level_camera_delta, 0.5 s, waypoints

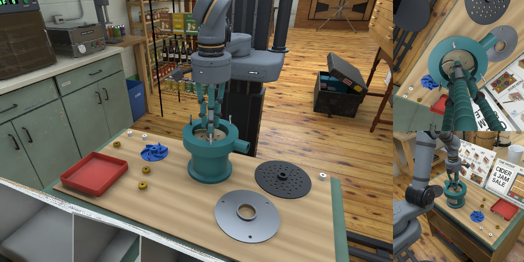R 34 342 589, 0 100 0, 86 0 -51, 24. Base. Camera 1334, -1 52 85, 100 2 0

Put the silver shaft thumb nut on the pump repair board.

R482453505500548500491 B500500500
